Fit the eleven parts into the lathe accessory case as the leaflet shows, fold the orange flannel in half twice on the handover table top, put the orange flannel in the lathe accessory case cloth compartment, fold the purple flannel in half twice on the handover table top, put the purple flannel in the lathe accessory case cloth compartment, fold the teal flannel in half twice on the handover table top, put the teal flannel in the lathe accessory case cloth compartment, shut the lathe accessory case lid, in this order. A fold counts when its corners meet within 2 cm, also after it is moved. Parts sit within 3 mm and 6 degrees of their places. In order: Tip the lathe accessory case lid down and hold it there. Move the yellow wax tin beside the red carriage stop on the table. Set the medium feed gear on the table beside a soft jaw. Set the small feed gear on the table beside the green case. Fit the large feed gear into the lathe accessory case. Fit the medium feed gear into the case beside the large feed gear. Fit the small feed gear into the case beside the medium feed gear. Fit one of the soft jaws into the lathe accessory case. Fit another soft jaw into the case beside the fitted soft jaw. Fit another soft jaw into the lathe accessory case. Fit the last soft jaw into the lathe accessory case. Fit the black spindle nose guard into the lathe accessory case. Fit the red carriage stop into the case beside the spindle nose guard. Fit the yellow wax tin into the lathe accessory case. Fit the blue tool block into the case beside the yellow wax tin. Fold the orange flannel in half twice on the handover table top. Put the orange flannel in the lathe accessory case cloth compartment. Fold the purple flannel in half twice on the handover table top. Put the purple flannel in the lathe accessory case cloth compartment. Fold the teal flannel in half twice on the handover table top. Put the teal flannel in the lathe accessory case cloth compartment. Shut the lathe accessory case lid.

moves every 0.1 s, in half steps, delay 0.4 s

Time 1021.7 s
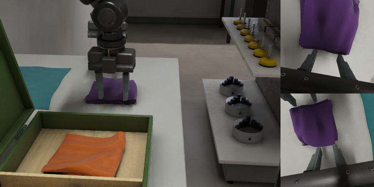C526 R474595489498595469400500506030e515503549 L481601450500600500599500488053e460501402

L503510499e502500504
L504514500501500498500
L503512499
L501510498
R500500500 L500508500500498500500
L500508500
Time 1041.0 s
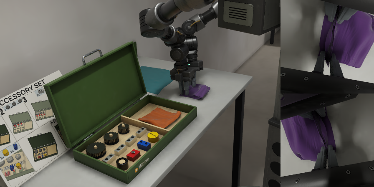C527 R550696643502597474419516557006e600597662 L538697624509599494582490443015e503593587

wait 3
L504508496496500496496
L506508494494500492500
L508508494492500488500
L508508494492500488494
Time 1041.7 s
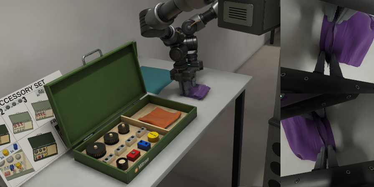C527 R550696643502597474419516557006e600597662 L538697624511599493581487443013e503593587

L506506494494500492500
hold
hold
L500508498
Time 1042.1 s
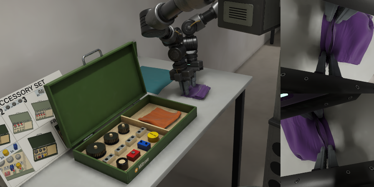C527 R550696643502597474419516557006e600597662 L539697623516598490581481444006e504593587

L500508498498500500490
hold
L500508496500500500500
hold
hold
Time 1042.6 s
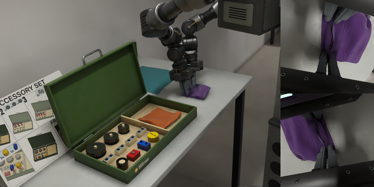C527 R550696643502597474419516557006e600597662 L540696623518598488580478444006e504593587

hold
R504498500 L500500498e500494504
R504490500 L500492496
R504482500500500500495 L500486496
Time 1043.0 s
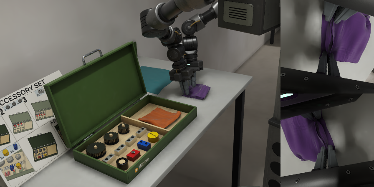C527 R550696643502597474419516557006e600597662 L540696623518598488580478444005e504593587

R504478498e504484518 L502480496
R506474496e504482520 L504474496
R506474496e508486518 L506474496
R506482498e510496512 L506484496
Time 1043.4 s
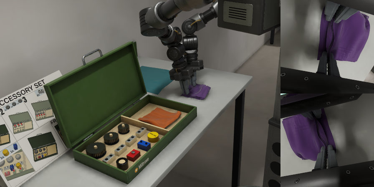C527 R551695643502597474419517557006e601597663 L540695623518598488580478444004e504592587

L504494498
hold
hold
hold
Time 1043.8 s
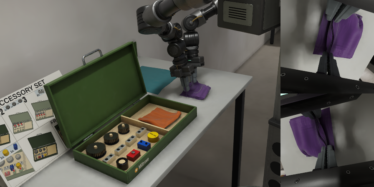C527 R552690642502597474419516557004e603594667 L541690622518598488580478444004e501590587

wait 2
R498508502 L494510502
R494516502 L490520504
R492522502500500498500 L490526504500500502500
R494524502 L492524502
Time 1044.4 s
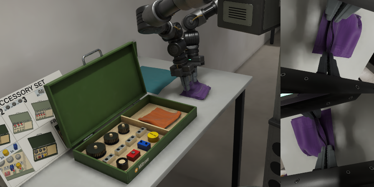C527 R552689642502597474419516557004e603594667 L541690622518598488580478445004e501590587

R498520502500500502500 L496520500502502504500
R500514500502500504510 L500514500504502506510
R498510504506500508508 L500512502508500512508
R494508506510500512518 L496508504512500516518
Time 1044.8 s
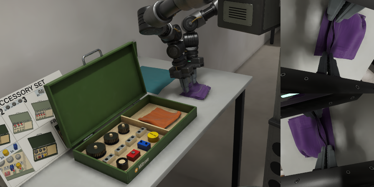C527 R551692642502597474419517557004e602594665 L539693622518598487580478444004e502591587

R490504506510500516500 L492506504512500516500
R490502506510500514521 L490502506510500514522
R490502506506500510500 L490502508506500510500
R488502508504500506510 L490502508506500508514
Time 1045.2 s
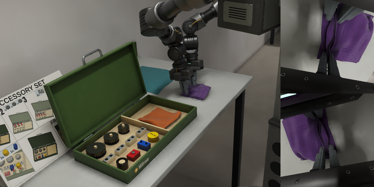C527 R550695643500597476419514557014e602596664 L539696623514599490581483443010e503592587

R488502508 L488502508
R490500506 L488502506502500504500
R494500504
hold
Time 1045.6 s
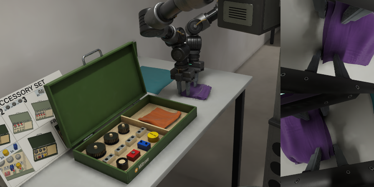C527 R548696644491598482418503557034e607597667 L537697624504600497582495443034e503593587

hold
R500500500
R500498500
R500490500 L498494500
